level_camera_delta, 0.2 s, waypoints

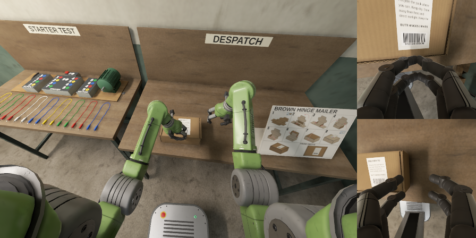R 200 567 430, -11 96 24, 99 14 -9, 47, tips 18 -31 146, 18 32 147, -18 31 147, -18 -31 147. L 15 645 378, 41 91 6, 91 -40 -8, 0, tips 19 5 146, 18 -4 145, -18 -2 145, -18 7 145. Base. Camera 1565, 0 79 61, 100 0 0

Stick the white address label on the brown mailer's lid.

R500501502500500500501t500500500i500501500m500500500r500500500 L514503539491504500500t500468478i500543465m500541465r500457466 B500500500
